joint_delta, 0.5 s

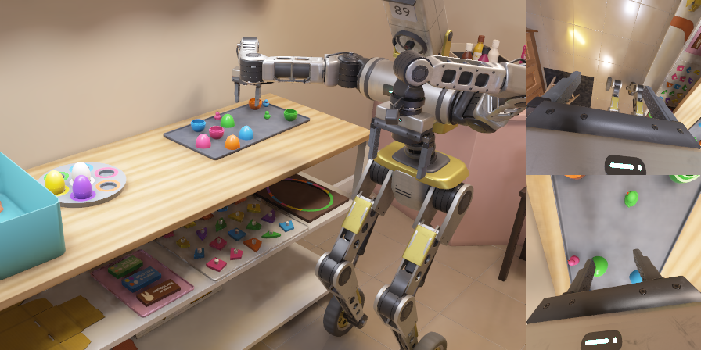R joints 86 46 95 90 93 87 21, 45 -667 94, -1 -1 -100, -38 92 -1, 68. L joints 131 34 -117 72 -58 98 -147, 499 235 328, 0 0 -100, 0 -100 0, 110. Torso joints 333. Base. Camera 1538 805 882, -65 -60 -46, -69 72 5

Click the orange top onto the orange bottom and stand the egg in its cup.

R521277483648492505576500 L503496502491503508496500 T494 B500500500
